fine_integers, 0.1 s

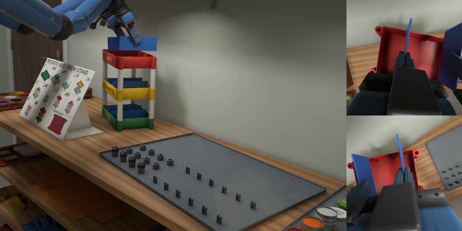R 779 -73 385, 49 -18 -85, -36 -93 -1, 7. L 807 52 372, 53 -21 -82, -35 -94 1, 7. Base. Camera -268 -1364 527, 68 68 -27, 72 -70 6
77867,-7320,38504,28877,-5330,8203,707,80745,5198,37210,28472,-5174,8841,707,0,0,0

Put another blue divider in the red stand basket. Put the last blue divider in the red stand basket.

77780,-7321,38569,28875,-5329,8214,0,80589,5206,37159,28468,-5174,8855,0,-14,-17,-2
